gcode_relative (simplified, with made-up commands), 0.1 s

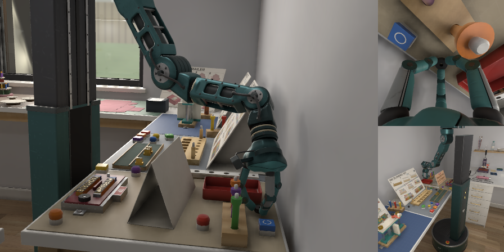R 546 -165 23, 0 0 -100, -47 88 0, 21, tips 0 -18 153, 16 10 152, -17 10 152. Base. Camera 650 -990 372, -32 92 -20, 94 34 4

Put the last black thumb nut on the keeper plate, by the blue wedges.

G91 G1 X-3.5 Y3.2 Z21.2 A-0.1 B-0.1 C-1.9 S6.4
